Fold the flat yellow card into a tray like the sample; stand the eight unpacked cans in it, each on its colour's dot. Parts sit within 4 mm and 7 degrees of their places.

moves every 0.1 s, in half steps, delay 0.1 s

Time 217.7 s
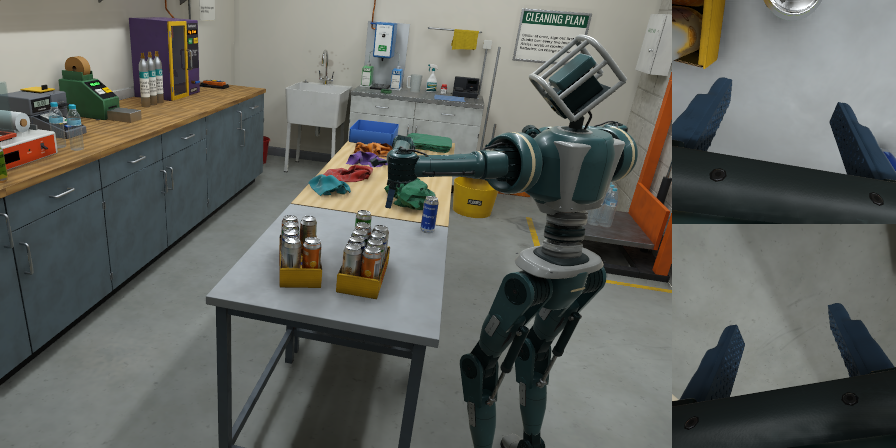C523 R695661760500600500410500543068e769599745 L557664697489599502519500598080e553608622

L576500580500522502500
L575500578500520502500
L578502580502520504500
L578502580502522504500
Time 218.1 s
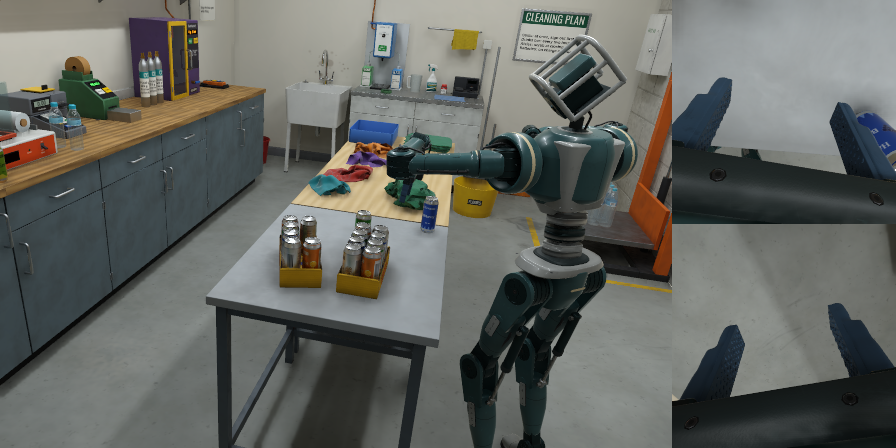C523 R695661760500600500410500543068e769599745 L573664714487599504534500594080e554611642

L578502580502522504500
L578502580502522504500
L577504578502520504500
L577510578504520502500
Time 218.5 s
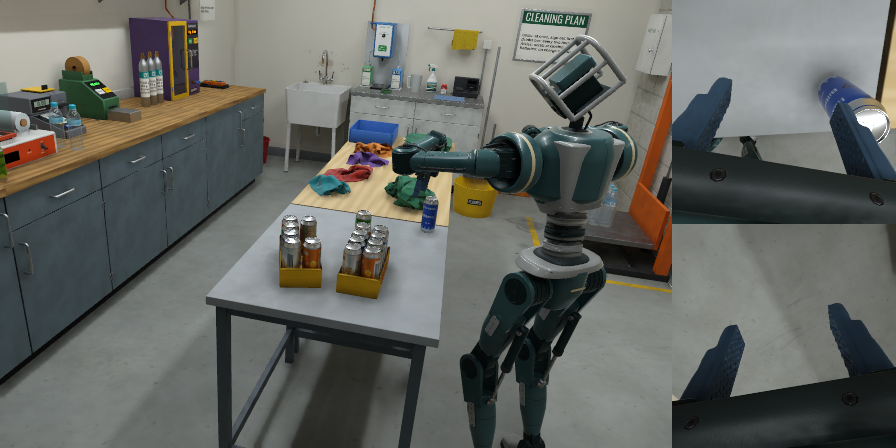C523 R695661760500600500410500543068e769599745 L589664731485599508548501588080e562613662

L573524576504522502500
L566534571504520504500
L541526544502512504500
L516510514
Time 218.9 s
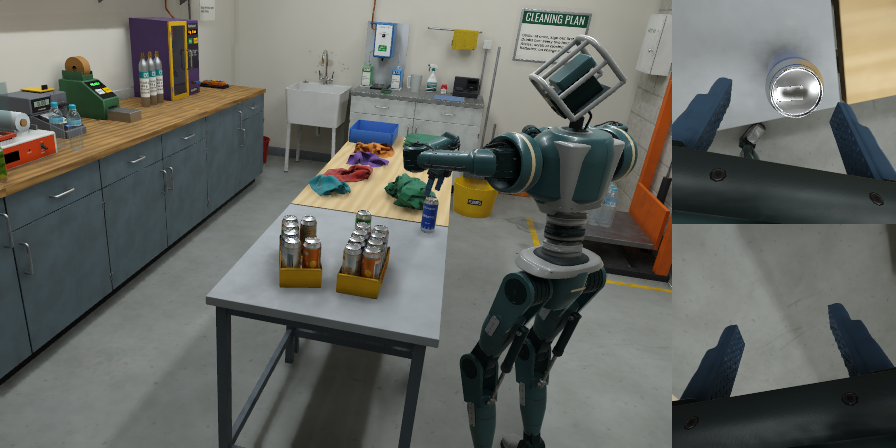C523 R695661760500600500410500543068e769599745 L605669748484598512561500579080e573616678

hold
hold
hold
hold
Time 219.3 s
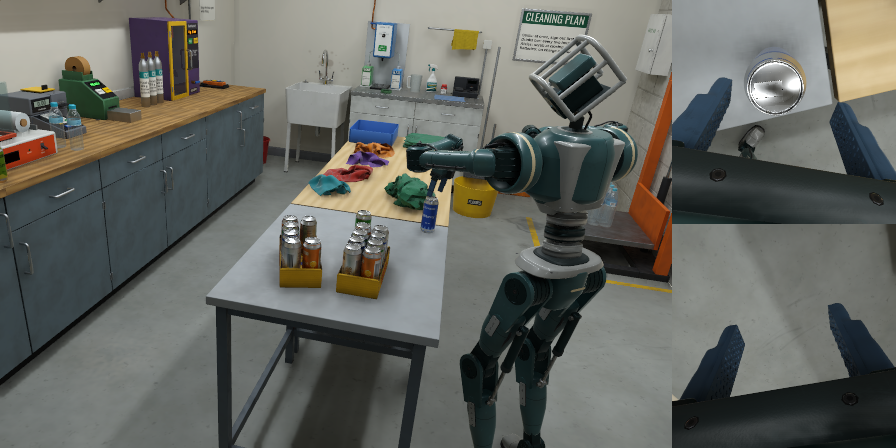C523 R695660760500600500410500543068e769599745 L607670749484598513562500578080e575616679

L490522497
L483544496500502498500
L487558495
L494554499
